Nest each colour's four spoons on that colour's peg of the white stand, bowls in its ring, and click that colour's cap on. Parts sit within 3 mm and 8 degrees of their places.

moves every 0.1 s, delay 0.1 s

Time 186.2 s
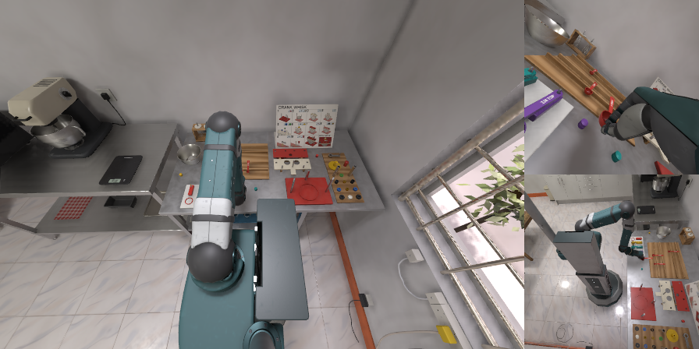C553 R467713385500595530505470595000t516542625i516553625m507543566e470584355 E410553

R503500452501501500500
R502501470
R501501490500500500500
R500501499
hold
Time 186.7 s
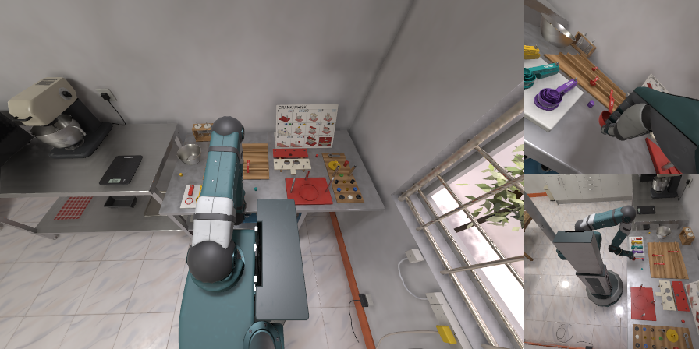C553 R468713369501595531507469595000t516542625i516553625m507543566e471588356 E410553

hold
B506500500
B516500500
B528500500
B539500501
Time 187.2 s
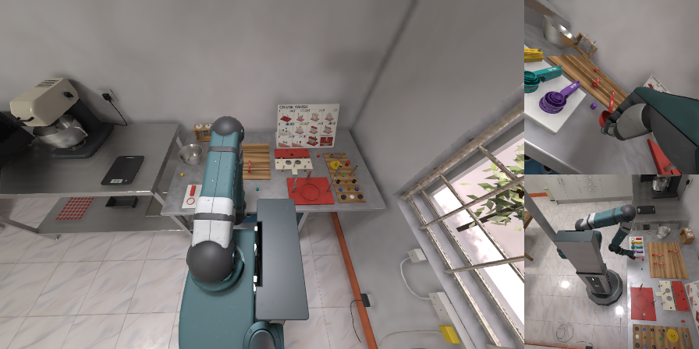C553 R468713369501595531507469595000t516542625i516553625m507543566e471588356 E410553

B549500501
B556500501
B560500501
B563500501
B565500501
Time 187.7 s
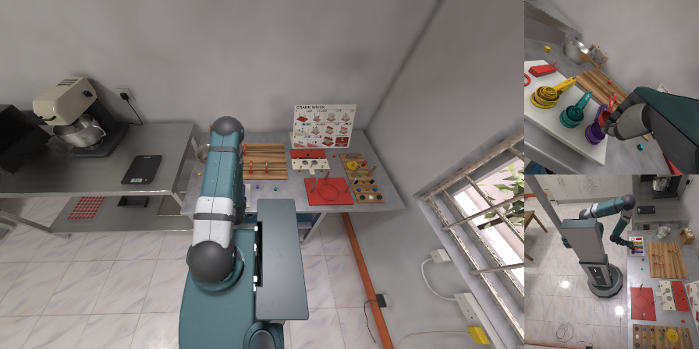C553 R468713369501595531507469595000t516542625i516553625m507543566e471588356 E410553

B564500501
B560500501
B554500501
B546500501
B537500501
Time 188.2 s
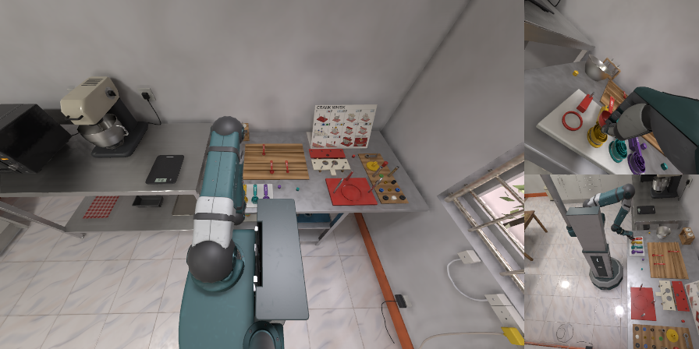C553 R469713369501595531507469595000t516542625i516553625m507543566e472588356 E410553

B526500500
B514500500
hold
hold
hold
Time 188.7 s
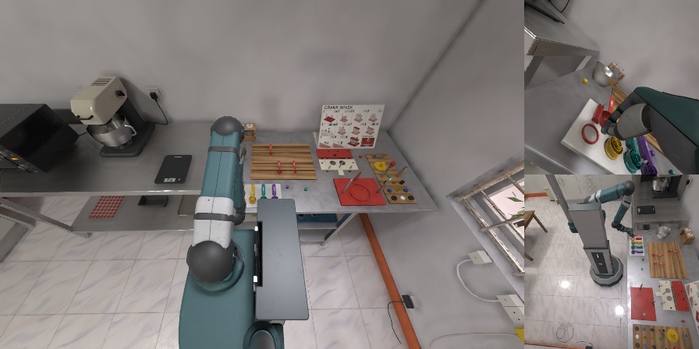C553 R468713369501595531507469595000t516542625i516553625m507543566e471588356 E410553

hold
R498507500500499499500
R498514500499498498500
R499513500499498498500
R499509500
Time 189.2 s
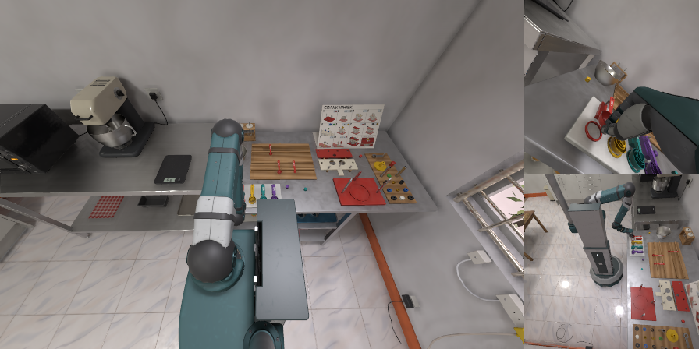C553 R468717369502595530504470595000t516542625i516553625m507543566e471593358 E410553

R500509500
R500512499
R500512500
R500510500
R500506499
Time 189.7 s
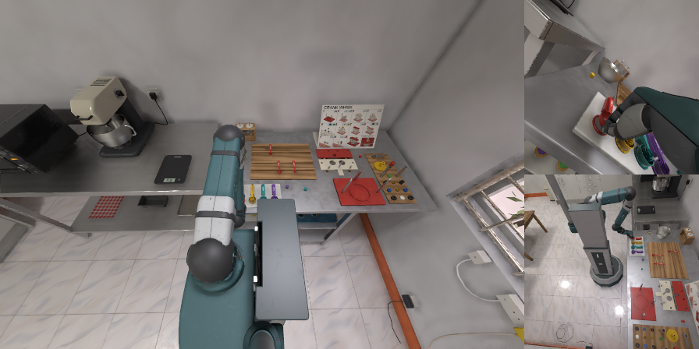C553 R468723369502595530504470595000t516542625i516553625m507543566e471599359 E410553

R500502500
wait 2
Rt502511496i502490496
Rt501503499i501497499
Rt500498500i500502500
Rt500496500i499504500
Rt500494500i499505500
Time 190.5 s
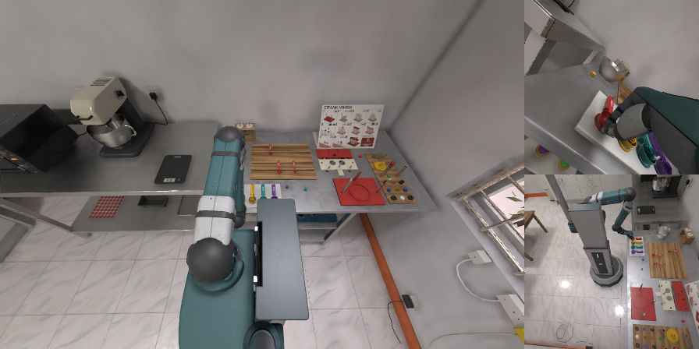C553 R468723369502595530504470595000t515540625i516555626m507543566e471600360 E410553

Rt500491500i499508500m500500502
Rt500494500i499505500m500501504
Rm500500504
Rm499501504
Rm499500502
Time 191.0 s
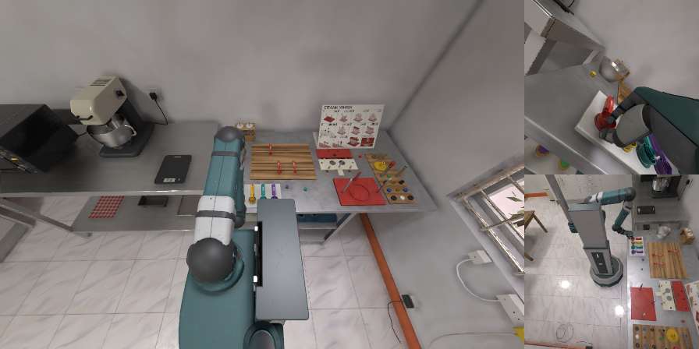C553 R468723369502595530504470595005t515533625i515561626m507544570e471600360 E410553

Rm500500502
Rm500500502
Rm500500502
R500499500m500500502
R500493500
R500485501m500500501
R500474504
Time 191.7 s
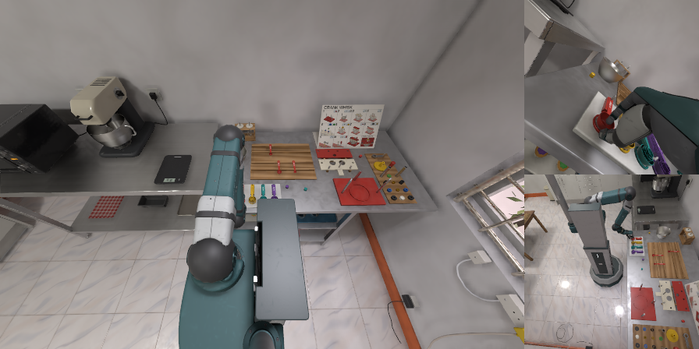C553 R468720369502595530504470595005t516533625i515561626m506544574e471596359 E410553

R499466511
R498476525499499500500
R497491539
R496498546499499501500
R496499547
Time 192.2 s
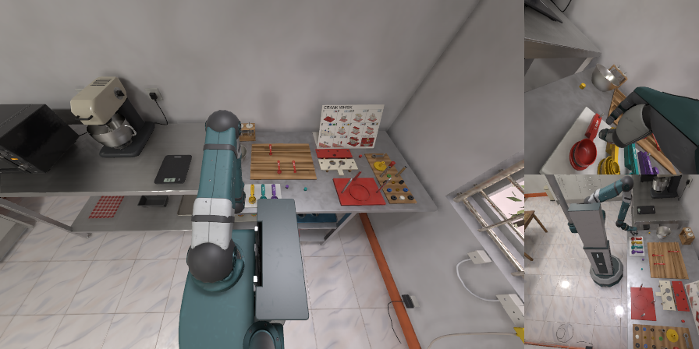C553 R467710385501596529503471596005t516533625i515561626m506544574e469581353 E410553

R496499545499499500500
R496499545499499500500
R497499546499499500500
R497499546499499500500
R496499546
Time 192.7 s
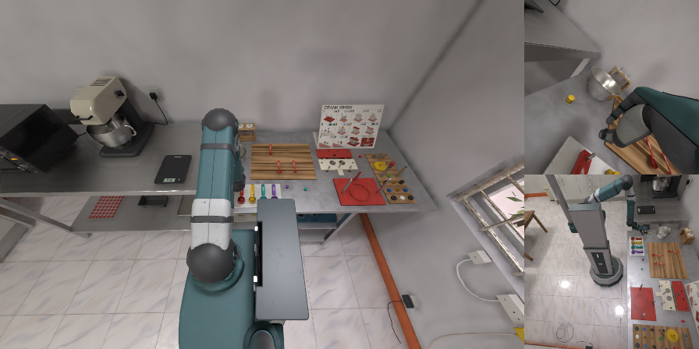C553 R465710410501596526501474596005t516533625i515561626m506544574e468580353 E410553

R496500542499499500500
R498500526
hold
R500499500
hold
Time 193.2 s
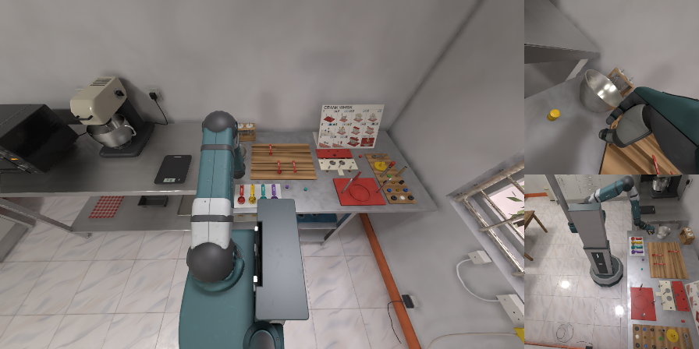C553 R464710422501597525500475597005t516533625i515561626m506544574e467582354 E410553

hold
B493500500
B481500500
B468500499
B457500499
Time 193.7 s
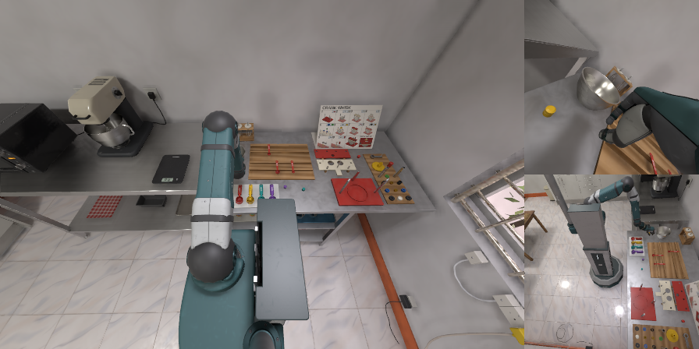C553 R465710422501597526500474597005t516533625i515561626m506544574e468583354 E410553

B448500499
B441500498
B438500498
B439500498
B442500498
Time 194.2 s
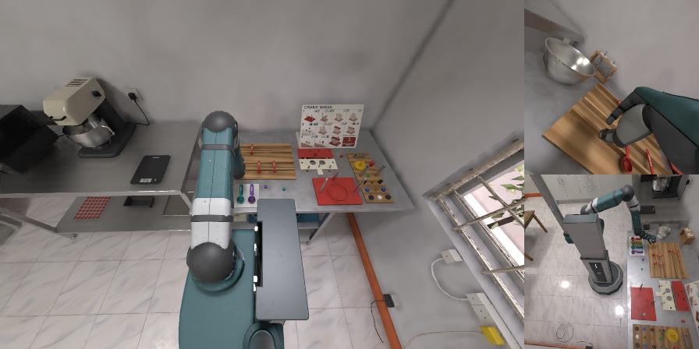C553 R464710422500597526500474597005t516533625i515561626m506544574e467583354 E410553

B448500498
B457500499
B468500499
B480500499
hold
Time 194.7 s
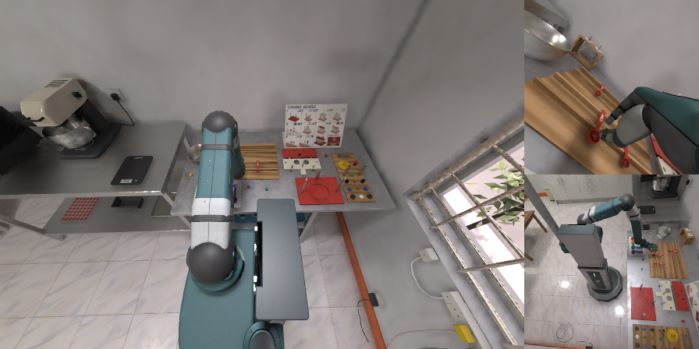C553 R464710422500597526500474597005t516533625i515561626m506544574e466582354 E410553

hold
hold
hold
hold
hold
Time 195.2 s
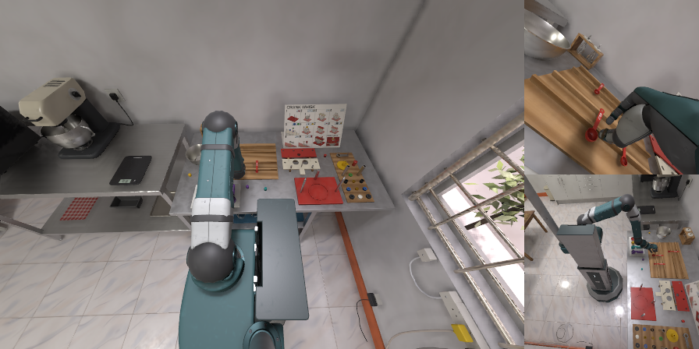C553 R464710422500597526500474597005t516533625i515561626m506544574e467583354 E410553

hold
R500519499
R500536499
R500531500
R500517500
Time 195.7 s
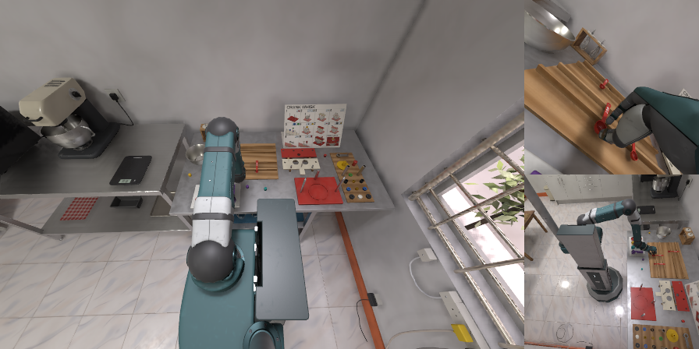C553 R464721421501597525500475597005t516533625i515561626m506544574e467592357 E410553

R500508499
R500507499
hold
hold
R500500500
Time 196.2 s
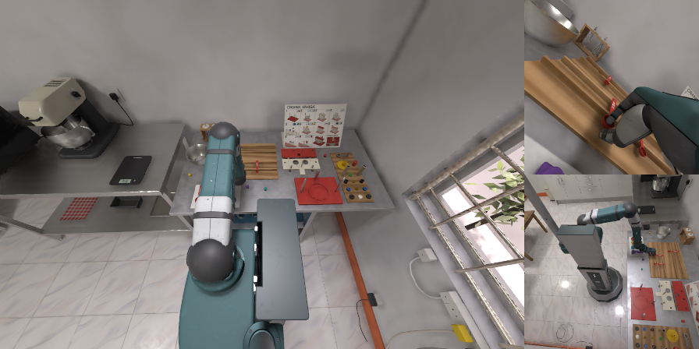C553 R464724421501597526500474597005t516533625i515561626m506544574e467595358 E410553

hold
Rt500506500i501495500
hold
Ri501495500
Rt499505500i500495500
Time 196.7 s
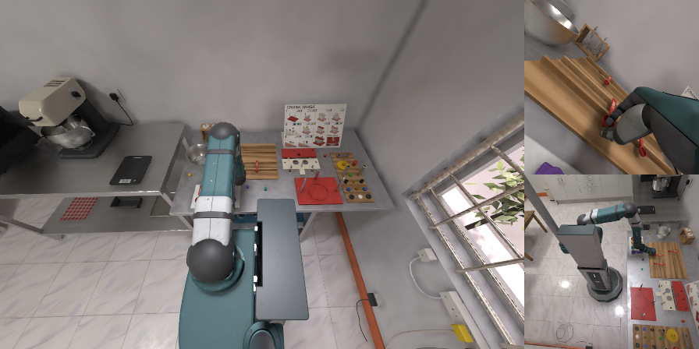C553 R464724422501597526500474597000t516538625i516557626m506544574e467595359 E410553

Rt499505500i500495500
Ri501494500
Rt501505498i501494498
Rt501509496i502490496m500500497
Rt502515494i502487495
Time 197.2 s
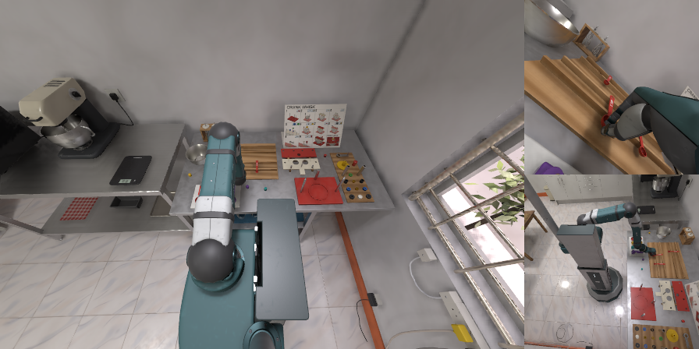C553 R464724422501597526500474597000t515539625i517551625m506544574e467595359 E410553

Ri502490496m500500497
Ri501492496m500500497
Rt502515494m500500497
Rm500500497
hold
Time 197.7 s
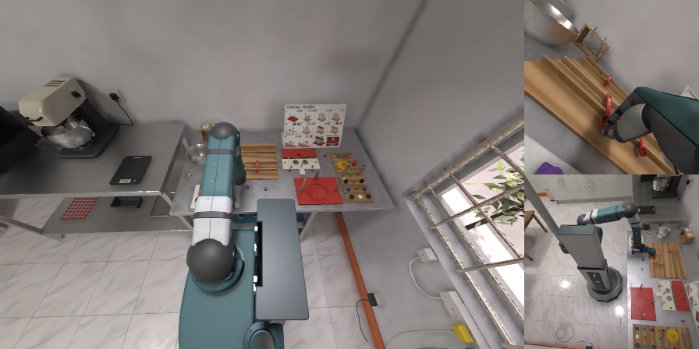C553 R464724421501597526500474597000t514539624i517549625m506544568e467595359 E410553

Rt503515495m500500497
Rt504515495
hold
Rt504515495i501493497
Ri501493497
Ri501493497
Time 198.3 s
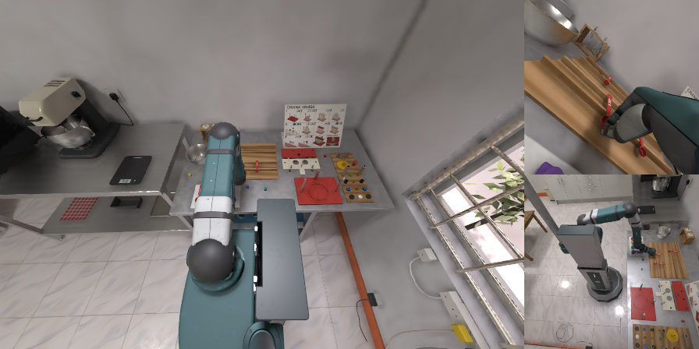C553 R464724421501597526500474597000t515539625i517549625m506544566e467595359 E410553

hold
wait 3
R500496500
R500491499
R500482498
R501476496
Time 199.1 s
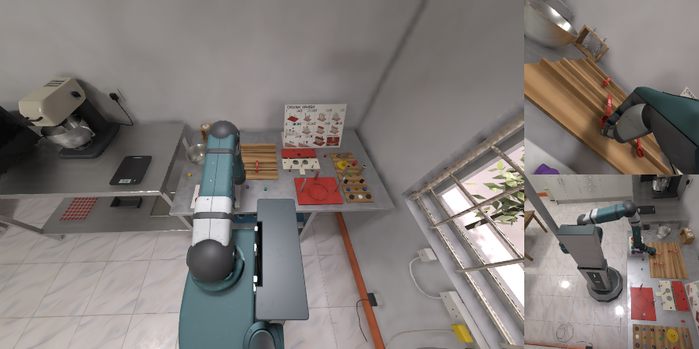C553 R464720421501597526500474597000t515539625i517549625m506544566e467591357 E410553

R502476482
R504480467499501500500
R505488458499502500500
R506495454499502500500
R506498453499502500500
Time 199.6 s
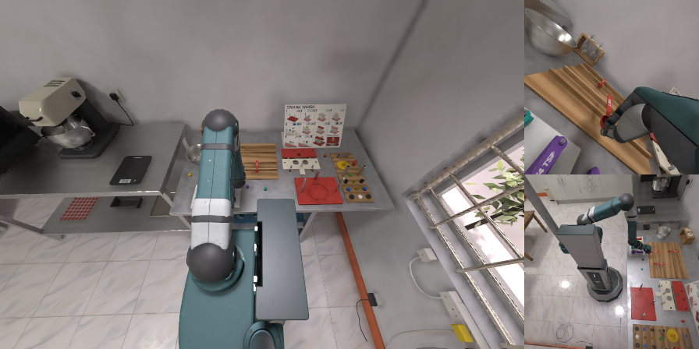C553 R466711404501597525502475597000t515539625i517549625m506544566e468580353 E410553

R506499453499502500500
R506499453499502500500
R506499453498502500500
R506499453
R506499456499502499500
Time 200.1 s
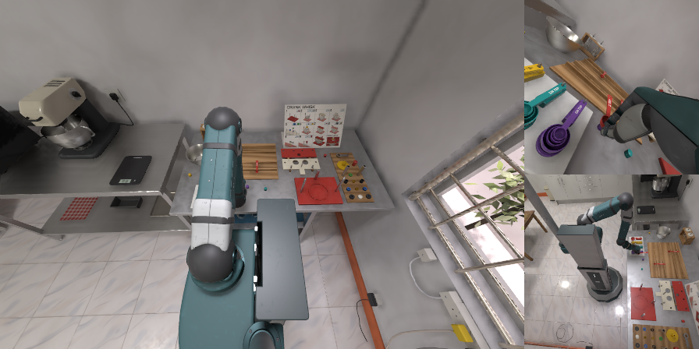C553 R469710378502597523505477597000t515539625i517549625m506544566e471578352 E410553

R504500473
hold
R500501499
hold
R500500500
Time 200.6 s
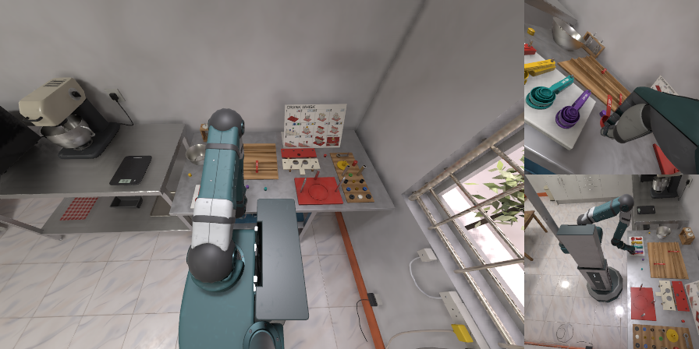C553 R470710370502597523506477597000t515539625i517549625m506544566e472580353 E410553

B507500500
B518500500
B531500501
B543500501
B552500501
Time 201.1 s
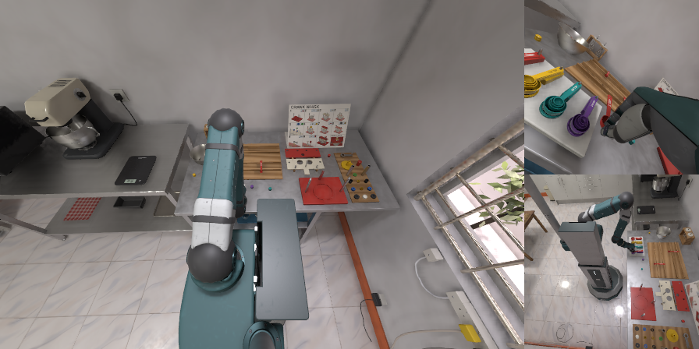C553 R470710371502597522506477597000t515539625i517549625m506544566e472580353 E410553

B558500501
B561500502
B562500502
B560500501
B555500501
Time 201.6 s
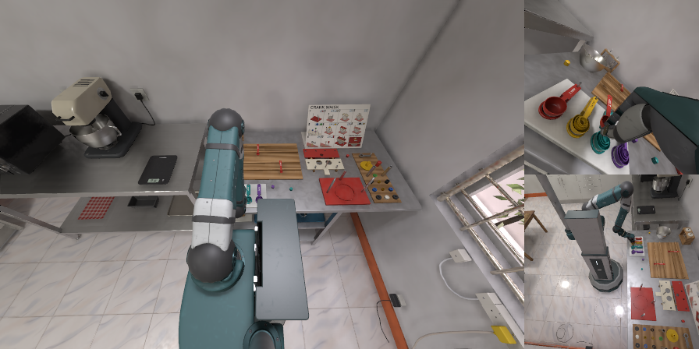C553 R470710371502597522506477597000t515539625i517549625m506544566e473580353 E410553

B548500501
B538500501
B525500501
B512500500
hold
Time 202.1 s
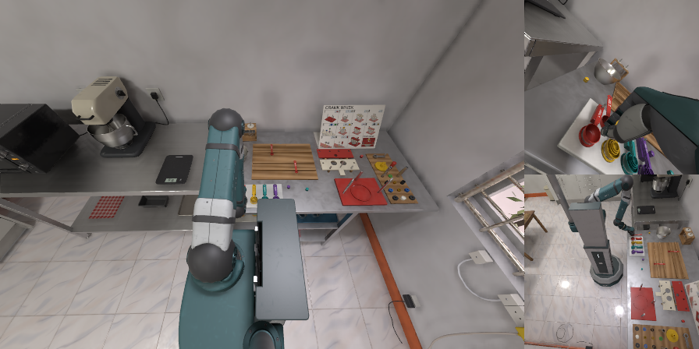C553 R471710371503597522506477597000t515539625i517549625m506544566e473580353 E410553

hold
hold
hold
R500503501498503503500
R501506501496505506500
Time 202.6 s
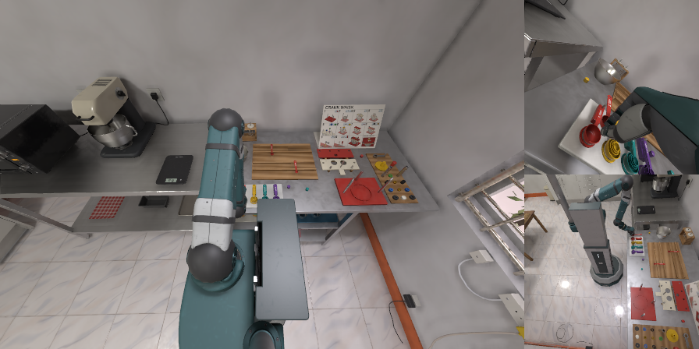C553 R470711371501598521509479597000t515539625i517549625m506544566e472580353 E410553

R501508501495506506500
R501508501496506506500
R501507501498504504500
R501506500
R501508500
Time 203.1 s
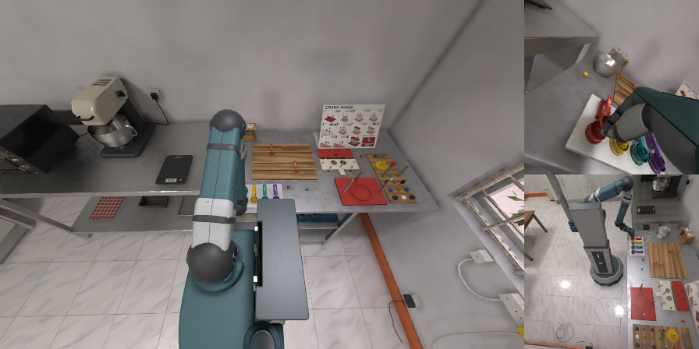C553 R470715371494599516518485597000t515539625i517549625m506544566e473581353 E410553

R500510500
R500511500
R500509500
R500505500
hold
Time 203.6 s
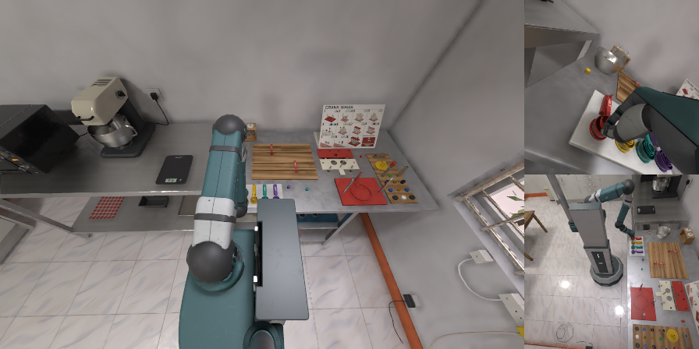C553 R470720371494599516518485597000t515539625i517549625m506544566e473587356 E410553

hold
Rt502511496
Rt501503499i501498499
Rt500498500i500502501
Rt500496500i499505501
Rt500495500i499506502
Rt500491499i497517501m500500504
Rt500495500i498514500m500500506
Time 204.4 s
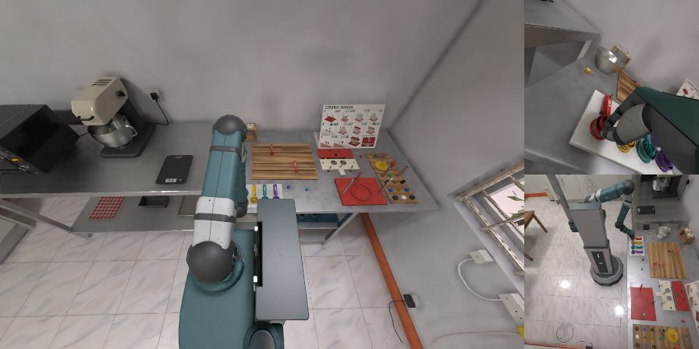C553 R470720371494599516518485597000t515534625i517552626m506544566e473587356 E410553

Rt500501500i499507499m500500506
Ri500500499m500500505
Rm500500502
Ri500498500m500500502
hold
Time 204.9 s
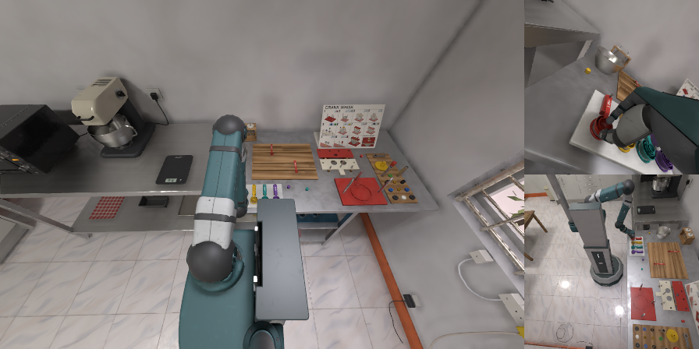C553 R470720371494599516518485597004t515533625i515561626m506544573e473587356 E410553

hold
R500494500
R500484500
R500468500
R500458504
R499466520501499500500
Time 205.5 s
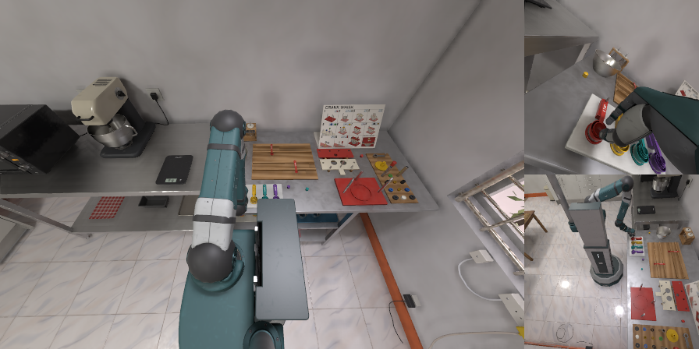C553 R470710371494599516518485597004t515533625i515560626m506544574e473573349 E410553

R497481537502498499500
R496492548502497499500
R495497552503497499500
R495498552504497499500
R496498551504497498500
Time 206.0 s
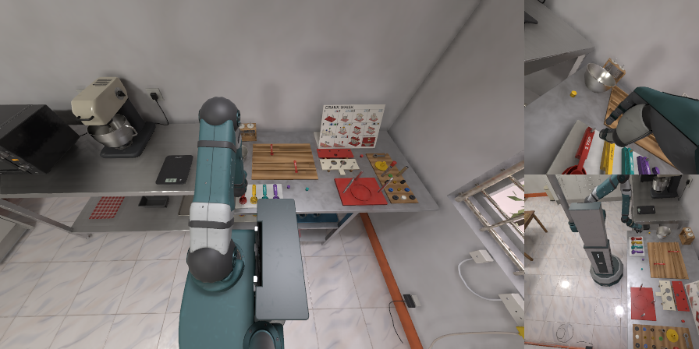C553 R469702394495598520513481597004t515533625i515560626m506544574e470569347 E410553

R496499551504497498500
R496499552504497499500
R496499551503498499500
R496498551503498498500
R496499551504497498500
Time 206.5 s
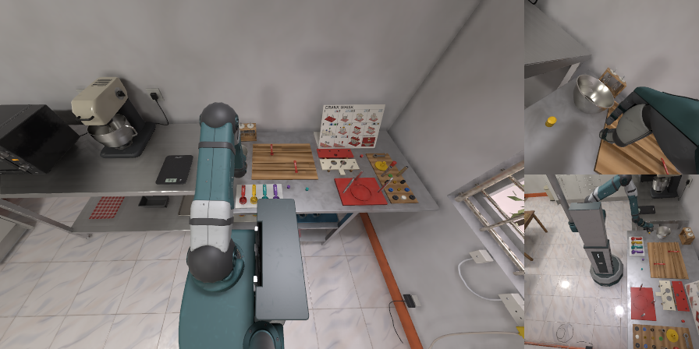C553 R467701422497597525508475596004t515533625i515560626m506544574e469576351 E410553

R495499551504497498500
R495499551504498498500
R496499551504498498500
R496499551504498498500
R496499547504498498500
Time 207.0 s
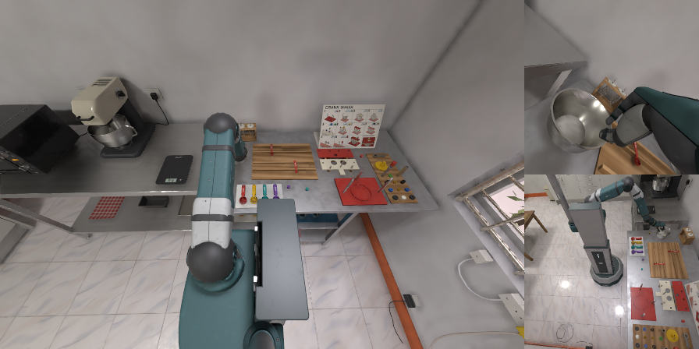C553 R465701451499595531502469595004t515533625i515560626m506544574e467589357 E410553

R497500529
hold
hold
R501500499501500500500
hold
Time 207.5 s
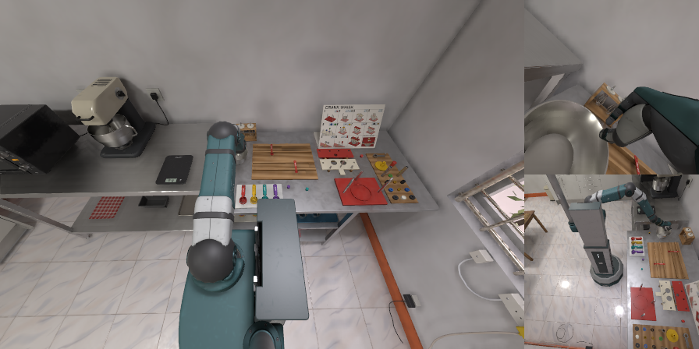C553 R464700461500594534500466594004t515533625i515560626m506544574e467594359 E410553

R500500500 B493500500
B480500500
B465500500
B454500500
B446500499
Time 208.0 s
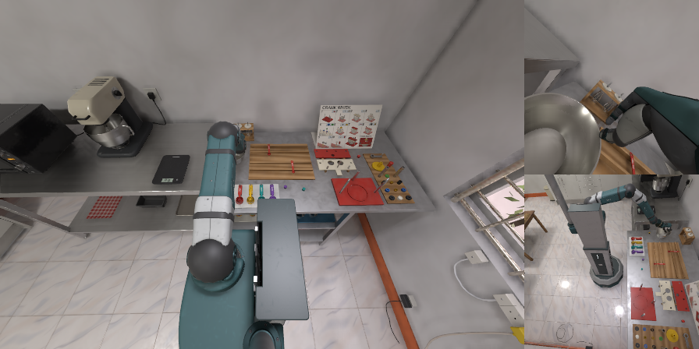C553 R464700461500594534500466594004t515533625i515560626m506544574e470594358 E410553

B442500499
B441500499
B444500500
B451500500
B461500500
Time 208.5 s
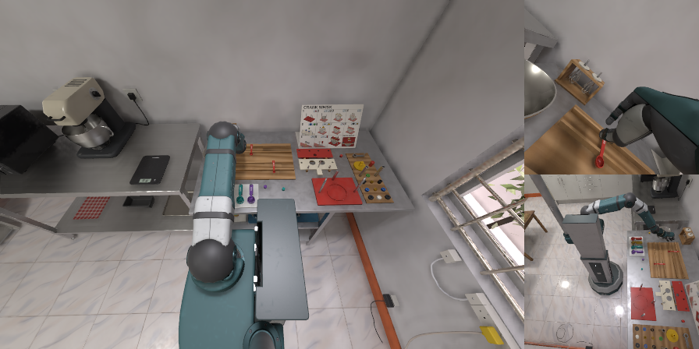C553 R463700461500594534500466594004t515533625i515560626m506544574e469594358 E410553

B473500500
B487500500
hold
hold
hold
